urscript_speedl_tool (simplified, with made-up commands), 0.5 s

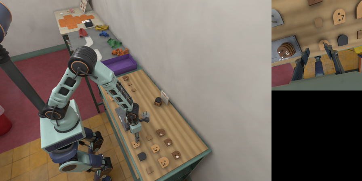R -39 915 450, 0 100 0, 44 0 -90, 63. Base. Camera 995, -2 73 68, 100 3 0

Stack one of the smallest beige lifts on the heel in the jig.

speedl(in_tool([-0.009, 0.060, 0.027, 0.01, 0.00, -0.02]), a=5)
rq_move(139)
set_base([0.000, 0.000, 0.000])
